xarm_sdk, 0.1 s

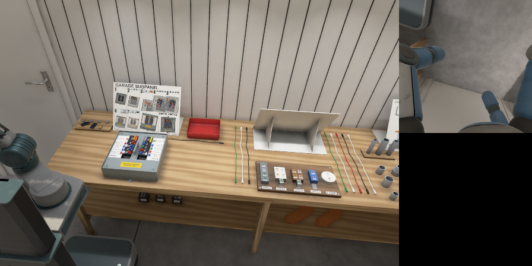R 98 534 943, 2 0 -100, 44 90 1, 86, tips 0 -53 158, 124 0 138, 0 53 157, -124 0 138. Base. Camera -635 -696 1939, 76 6 -65, 9 -100 1
arm.set_servo_cartesian([98.1, 534.1, 942.6, 179.7, 0.8, 154.2])
arm.set_gripper_position(458)
arm.move_thumb(0.0, -52.8, 157.7)
arm.move_index(123.9, 0.0, 138.3)
arm.move_middle(0.0, 52.7, 157.4)
arm.move_ring(-123.8, 0.0, 138.4)
base.move(0.0, 0.0, 0.0)

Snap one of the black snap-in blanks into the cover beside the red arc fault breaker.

arm.set_servo_cartesian([116.7, 520.4, 941.4, 179.7, 0.8, 151.7])
arm.set_gripper_position(393)
arm.move_thumb(0.0, -42.8, 157.7)
arm.move_index(124.2, 0.0, 138.0)
arm.move_middle(0.0, 43.7, 157.4)
arm.move_ring(-123.1, 0.0, 139.2)
